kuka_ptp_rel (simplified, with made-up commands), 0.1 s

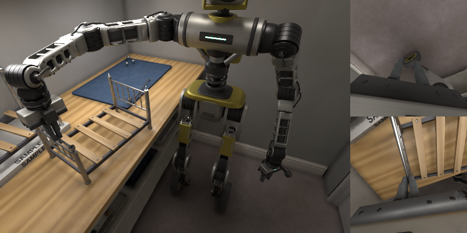R joints 88 47 -90 60 -90 88 -67, 550 -380 992, -1 1 -100, -98 18 1, 6. L joints -33 18 -2 64 -153 33 -146, 49 350 512, 0 0 -100, 71 -71 0, 30. Torso joints 468. Base. Camera 825 149 1430, -73 -31 -62, -39 92 0

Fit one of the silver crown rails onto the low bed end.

R: PTP_REL {A1 -0.25, A2 0.09, A3 -0.03, A4 0.11, A5 -0.04, A6 -0.28, A7 0.02}
R: GRIP(0.0)
